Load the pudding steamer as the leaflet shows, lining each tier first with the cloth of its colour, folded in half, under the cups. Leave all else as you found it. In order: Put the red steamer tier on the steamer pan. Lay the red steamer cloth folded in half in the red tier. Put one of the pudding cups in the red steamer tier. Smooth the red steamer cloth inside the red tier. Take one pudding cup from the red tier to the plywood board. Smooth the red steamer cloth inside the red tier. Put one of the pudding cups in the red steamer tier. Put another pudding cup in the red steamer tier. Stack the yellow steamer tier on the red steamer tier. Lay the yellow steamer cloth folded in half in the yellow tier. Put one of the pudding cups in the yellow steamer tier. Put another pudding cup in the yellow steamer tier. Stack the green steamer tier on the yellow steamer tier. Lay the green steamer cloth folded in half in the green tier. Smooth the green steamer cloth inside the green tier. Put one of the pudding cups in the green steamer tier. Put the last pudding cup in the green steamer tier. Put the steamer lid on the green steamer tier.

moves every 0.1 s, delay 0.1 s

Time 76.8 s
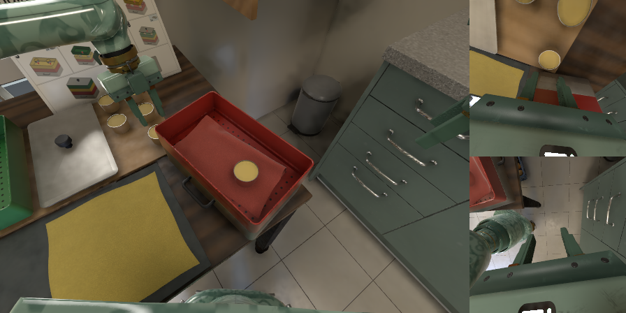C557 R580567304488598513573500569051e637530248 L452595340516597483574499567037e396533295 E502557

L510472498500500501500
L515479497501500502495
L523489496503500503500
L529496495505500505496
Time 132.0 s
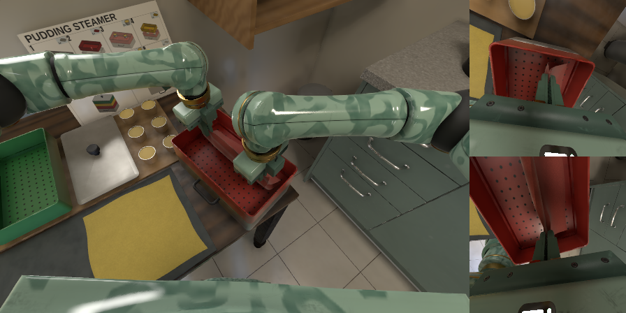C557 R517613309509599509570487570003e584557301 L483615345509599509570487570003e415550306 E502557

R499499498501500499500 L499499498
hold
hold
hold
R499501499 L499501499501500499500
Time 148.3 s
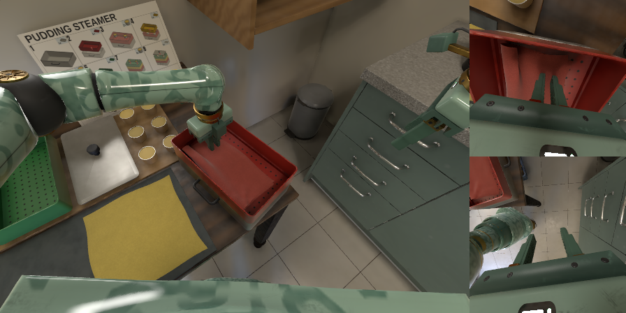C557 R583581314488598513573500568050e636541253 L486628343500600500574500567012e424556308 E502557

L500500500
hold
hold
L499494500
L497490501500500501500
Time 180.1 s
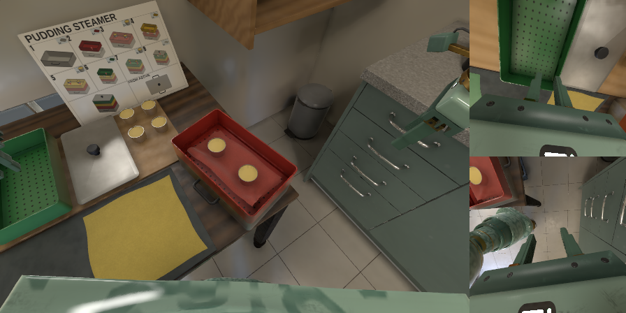C557 R583581314488598513573500568050e636541253 L367609310499600503583500556024e363537237 E502557

L450506489503500502497
L450505489503500502500
L452504490502500502497
L457505491502500501500
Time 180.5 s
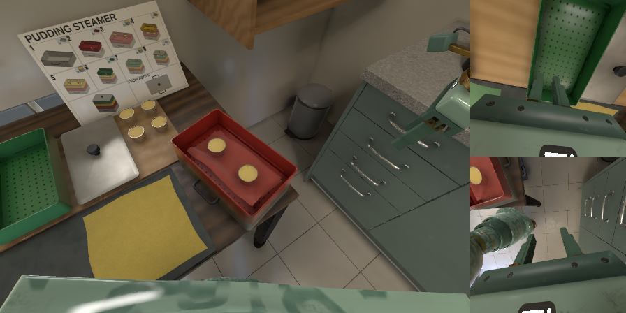C557 R583581314488598513573500568050e636541253 L344612305496600506583500555018e362536233 E502557

L466504493502500501500
L475502495
L484501497501500501500
hold
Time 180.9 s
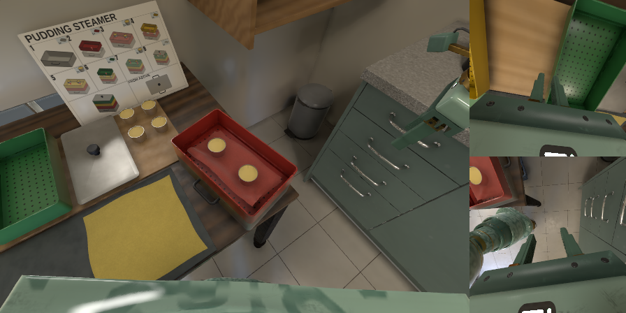C557 R583581314488598513573500568050e636541253 L328613301495600508583499555015e363536235 E502557

L499500500500500501500
hold
hold
hold
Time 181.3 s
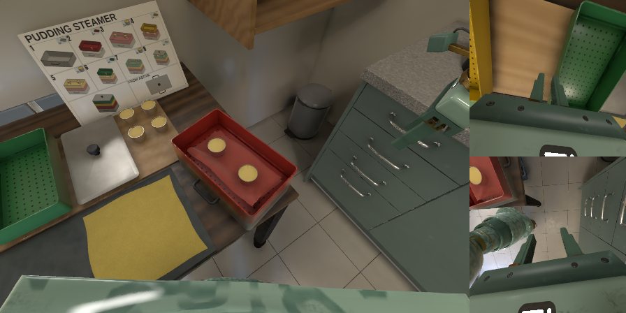C557 R583581314488598513573500568050e636541253 L326614301494599509584500555015e362536235 E502557

E502500
E518494
E547484
E581472
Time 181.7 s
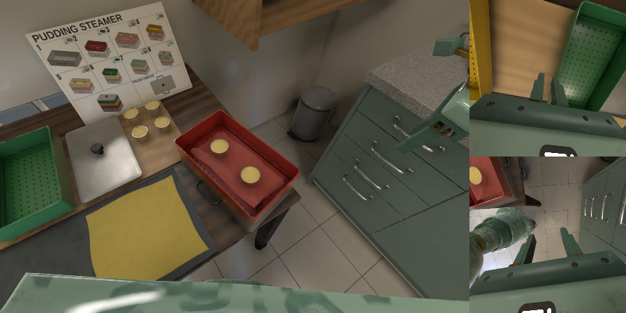C556 R586581310489598513576500565050e637541248 L329614308495599509586500552015e363537241 E504556

E607463
E619458
E613460
E590468
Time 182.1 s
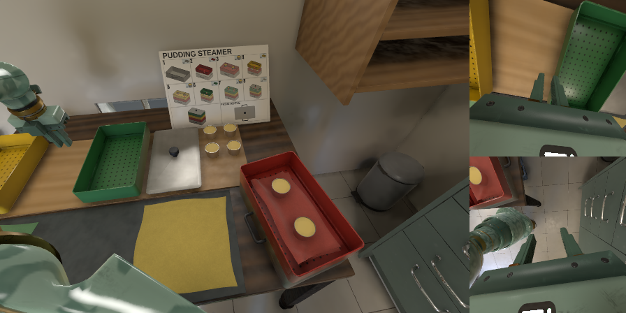C547 R612584263496598517597500526050e630544185 L380617373499599510600500509015e380540298 E530547

E556481
hold
hold
hold
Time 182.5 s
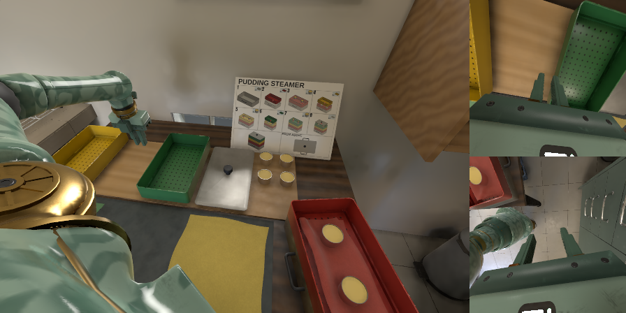C542 R616586234500598517600500501050e615546154 L419619398502599510599500484015e401541325 E545542

hold
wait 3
B499502500
B496506500
B492511500
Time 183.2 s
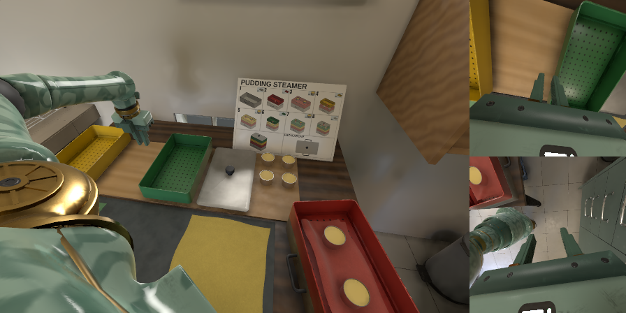C542 R616586233500598517600500500050e614546153 L420618398502599510599500484015e401541326 E545542

B489516500
B487520500
B484523500
B482526500
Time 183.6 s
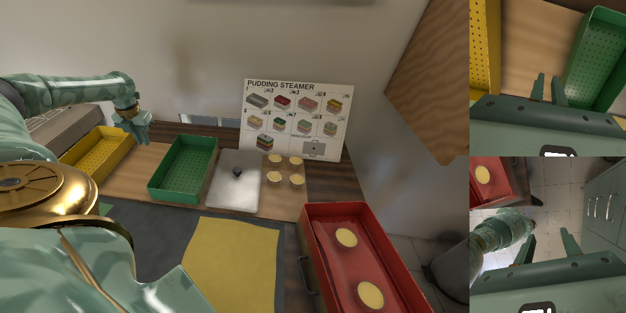C542 R616586233500598517600500500050e614546153 L420619398502599510599500484015e401541326 E545542

B480530500
B478533500
B476535500
B475536500
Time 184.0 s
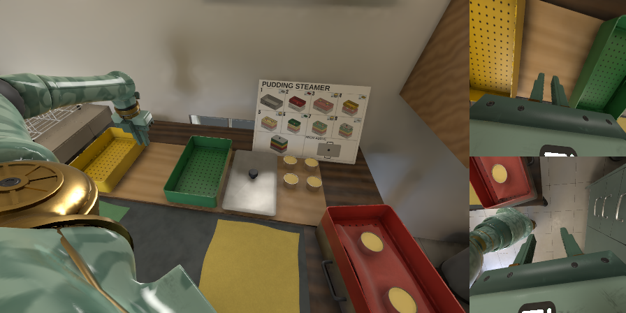C542 R616586233500598517600500500050e614546153 L420619398502599510599500484015e401541326 E545542

B474537500
B473538500
B474538500
B474538500
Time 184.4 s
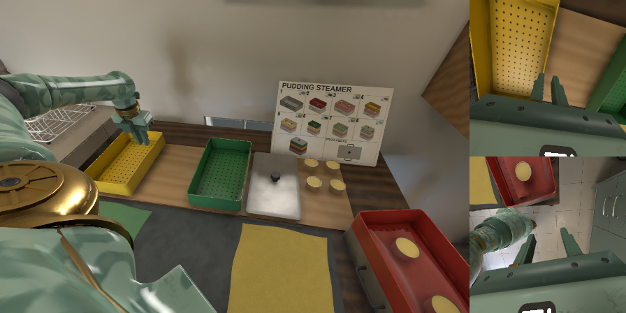C542 R616586233500598517600500500050e614546153 L420619398502599510599500484015e401541326 E545542

B475537500
B476535500
B477533500
B479531500
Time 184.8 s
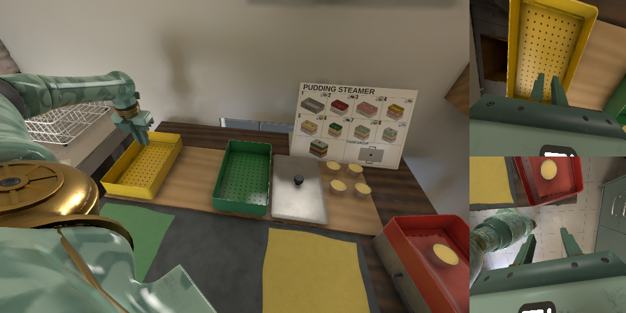C542 R616586233500598517600500500050e615546153 L420619398502599510599500484015e402541325 E545542

B481528500
B484524500
B487520500
B489516500
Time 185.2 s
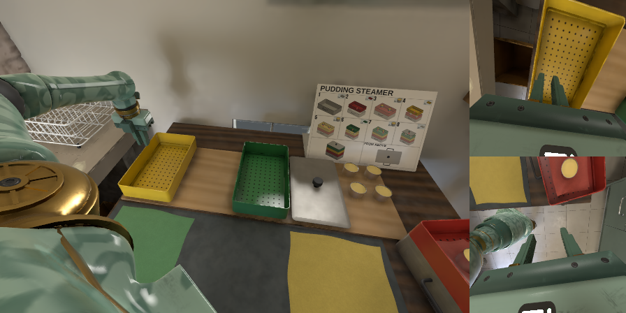C542 R617586233500598517600500500050e615546153 L420619398502599510599500484015e402541325 E545542

B491512500
B495507500
hold
hold
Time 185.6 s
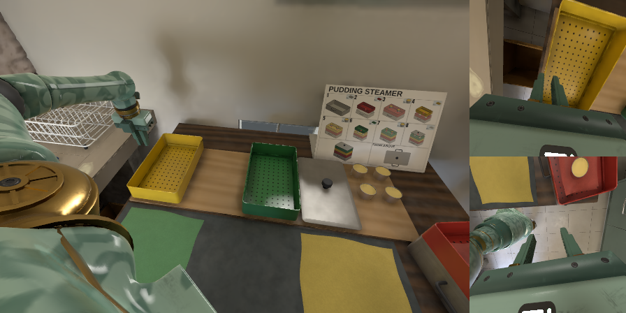C542 R617586233500598517600500500050e615546153 L420619398502599510599500484015e402541326 E545542

hold
hold
hold
hold
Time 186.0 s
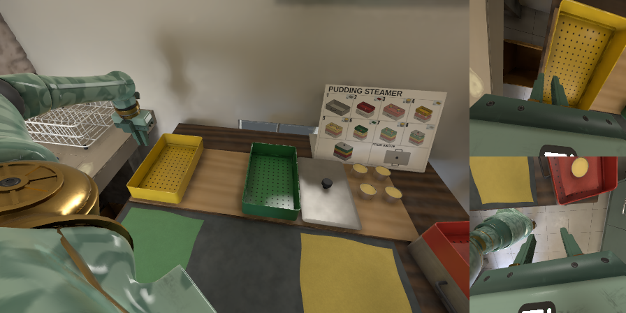C542 R616586233500598517600500500050e614546153 L420619398502599510599500484015e401541326 E545542

hold
L499503499
L499508499
L498513499
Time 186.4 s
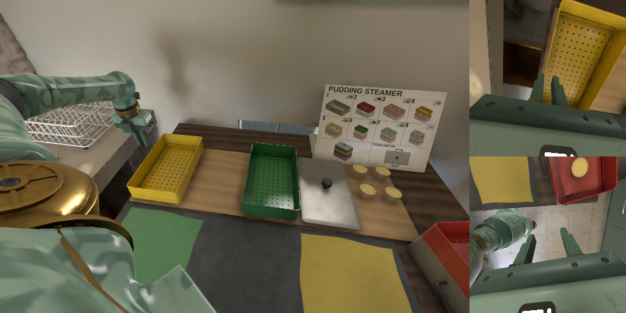C542 R616586233500598517600500500050e614546153 L420619398502599510599500484015e401541326 E545542

L498515499500501500500
L499515499
L498514498
L498510498
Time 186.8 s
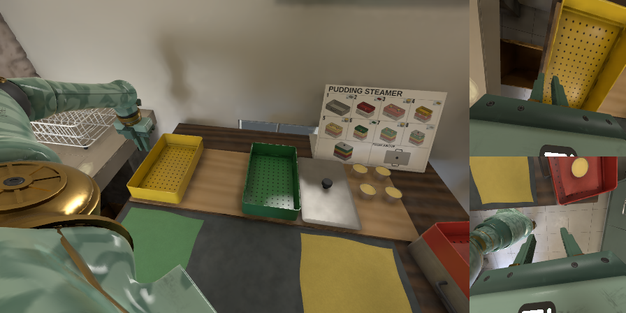C542 R616586233500598517600500500050e614546153 L419626398502599510599500483015e403543327 E545542

L499506499
L500503500
L500501500
hold
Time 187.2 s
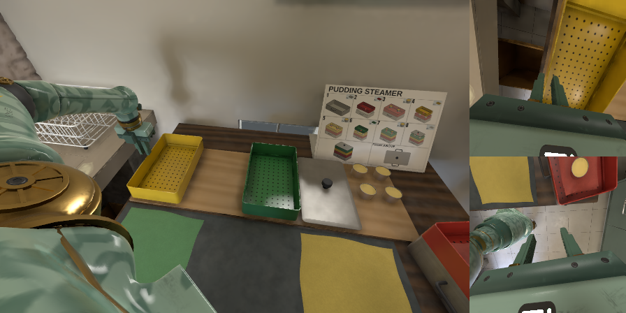C542 R616586233500598517600500500050e614546153 L419629398502599510599500483015e403543328 E545542

hold
L500503500
L500508500
L500512500
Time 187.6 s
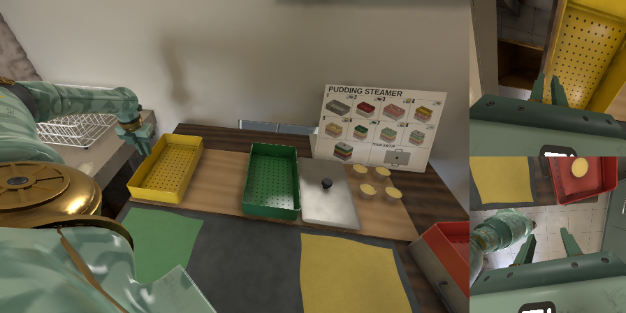C542 R616586233500598517600500500050e614546153 L419630398502599510598500483015e404543328 E545542

L500515500
L500516500
L500516500
L500515501
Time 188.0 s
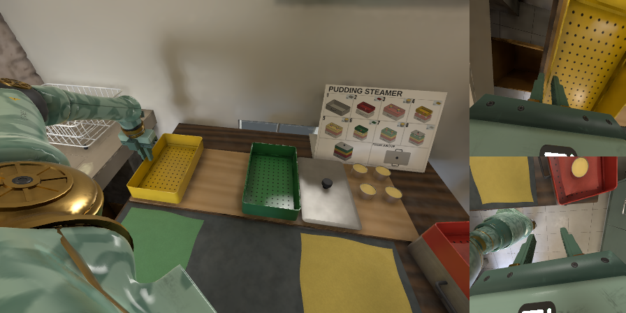C542 R616586233500598517600500500050e614546153 L419637398502599510599500483015e406546330 E545542

L500513501
L500510500
L500507499
hold
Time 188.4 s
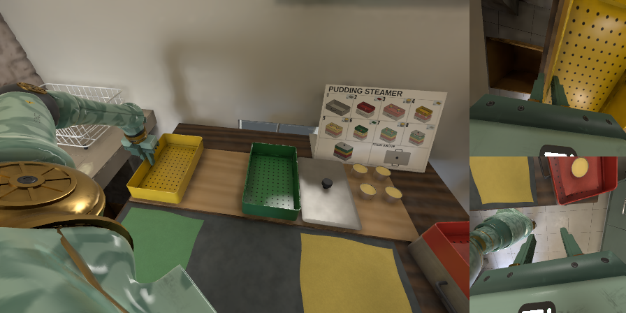C542 R616586233500598517600500500050e614546153 L419643398502599510598500483015e409548332 E545542

L500500500
L500499500500500500493
hold
hold
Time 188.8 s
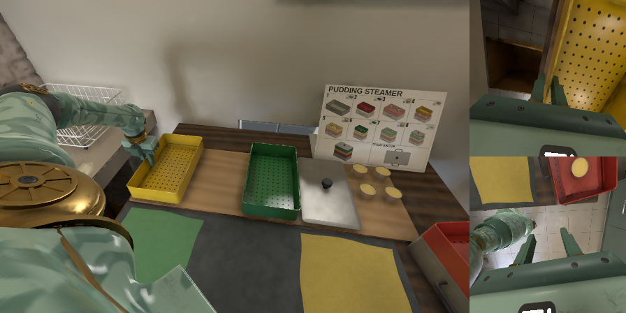C542 R616586233500598517600500500050e614546153 L419643398502599510598500483006e409549332 E545542

hold
L500500500500500500494
hold
L500500500
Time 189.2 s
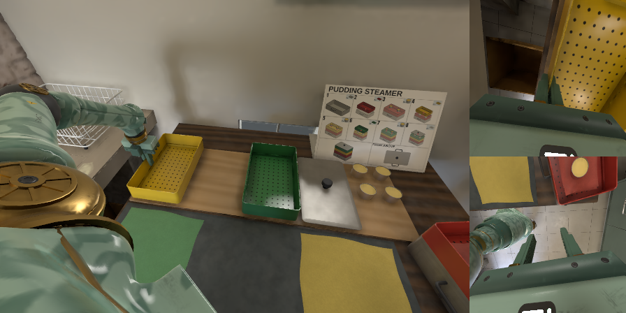C542 R616586233500598517600500500050e614546153 L419643398501599510599500483003e409549332 E545542

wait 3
L500493500
L500486500
L500482500
L500481499
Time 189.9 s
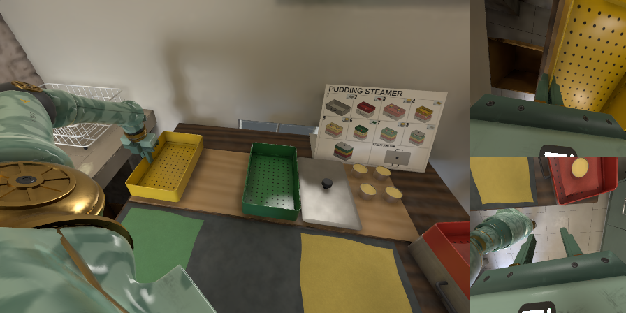C542 R616586233500598517600500500050e614546153 L419640398501599510598501483003e408547331 E545542

L501480498
L502479498
L502472496
L504465494
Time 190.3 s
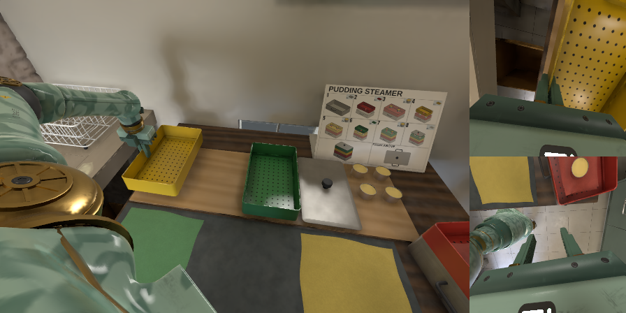C542 R616586233500598517600500500050e614546153 L419631398501599510598501483003e405544329 E545542

L507464492
L510468490
L515474488500499499500
L520478485e492496491
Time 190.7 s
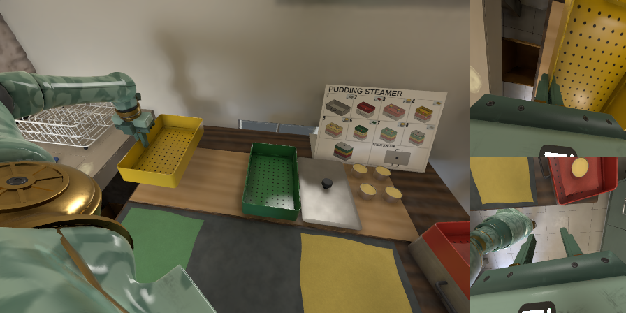C542 R616586233500598517600500500050e614546153 L422616394501599510599501483003e399539323 E545542

L524483481500499499500e493498492
L527487479500498499500e495498494
L530489477499498499500
L531490476499498498500
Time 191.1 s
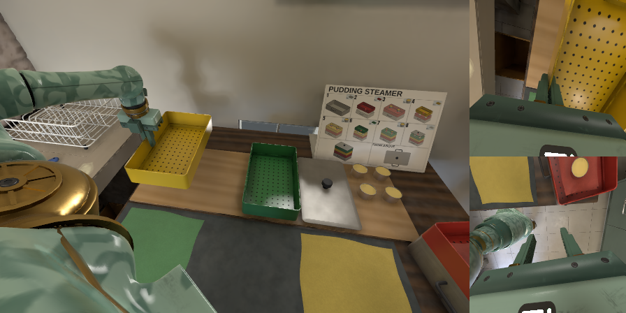C542 R617586233500598517600500500050e614546153 L433610386500599511599502486003e396538320 E545542

L532490477499498498500
L531490477499498499500
L531491476
L532492477500499499500
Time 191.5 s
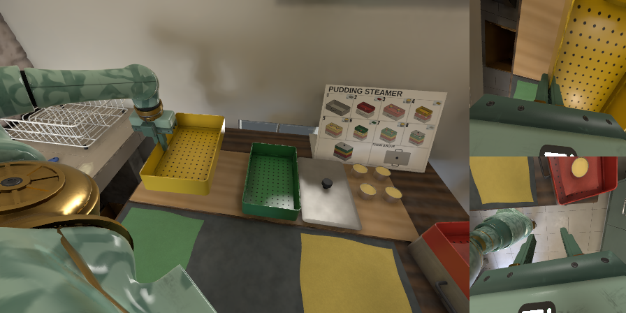C542 R616586233500598517600500500050e614546153 L447606376500599511599501490003e396537319 E545542

L532493477500498499500
L531494477
L532495477499499498500
L532496477
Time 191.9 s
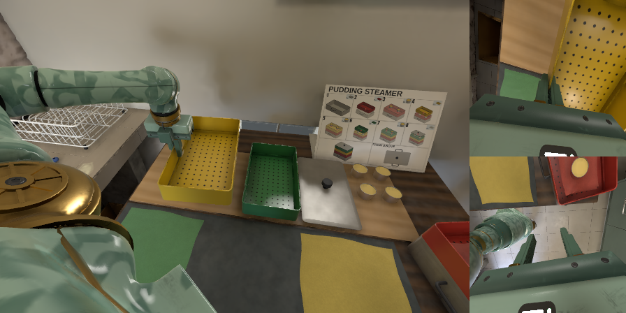C542 R616586233500598517600500500050e614546153 L461603366499599511600501492003e399537322 E545542

L532497477499499499500
L531498477499499499500
L532498478500499499500
L532499477500499499500
